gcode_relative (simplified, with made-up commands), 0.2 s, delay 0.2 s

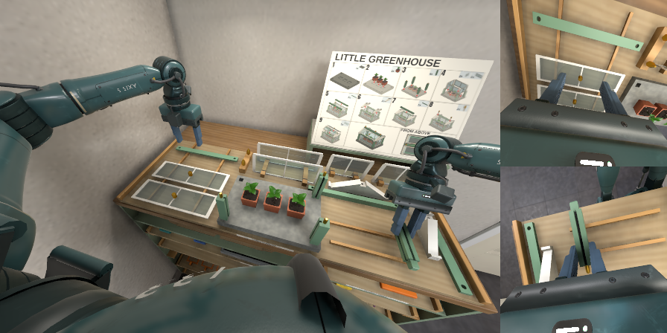R 409 -293 67, -49 0 -87, -1 100 0, 21. L 514 348 148, 0 0 -100, 0 -100 0, 64. Base. Camera 108 22 491, 69 20 -70, 27 -96 0

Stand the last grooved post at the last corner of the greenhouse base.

T1 G91 G1 X8.6 Y38.8 Z28.9 A1.1 B-8.1 C7.9 S0.1
